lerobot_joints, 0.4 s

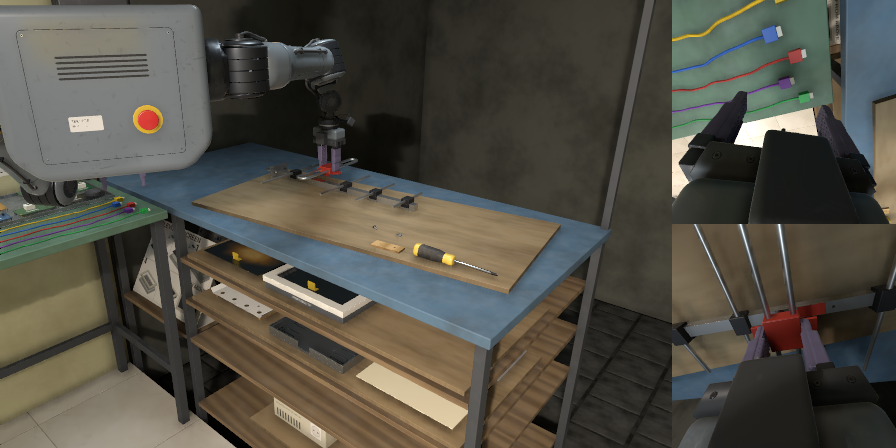R joints 88 53 -110 42 -75 15 -38, 529 -607 89, 0 0 -100, 87 49 0, 43. L joints 35 -13 -23 74 9 -111 18, 569 13 92, 0 0 -100, 0 -100 0, 94. Torso joints 491. Base. Camera -1044 -26 568, 86 -33 -38, -36 -93 0
{"right_j1.pos": 88.3, "right_j2.pos": 52.7, "right_j3.pos": -109.6, "right_j4.pos": 42.0, "right_j5.pos": -74.8, "right_j6.pos": 14.5, "right_j7.pos": -37.7, "right_grip.pos": 46, "left_j1.pos": 35.2, "left_j2.pos": -13.0, "left_j3.pos": -22.8, "left_j4.pos": 73.5, "left_j5.pos": 8.5, "left_j6.pos": -110.8, "left_j7.pos": 17.9, "left_grip.pos": 100, "t1.pos": 490.9, "forward.pos": 0.0, "left.pos": 0.0, "turn_left.pos": 0.0}

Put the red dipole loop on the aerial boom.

{"right_j1.pos": 87.7, "right_j2.pos": 48.5, "right_j3.pos": -110.4, "right_j4.pos": 36.9, "right_j5.pos": -75.0, "right_j6.pos": 16.2, "right_j7.pos": -38.3, "right_grip.pos": 35, "left_j1.pos": 35.2, "left_j2.pos": -13.0, "left_j3.pos": -22.7, "left_j4.pos": 73.5, "left_j5.pos": 8.5, "left_j6.pos": -110.7, "left_j7.pos": 17.8, "left_grip.pos": 100, "t1.pos": 491.1, "forward.pos": 0.0, "left.pos": 0.0, "turn_left.pos": 0.0}
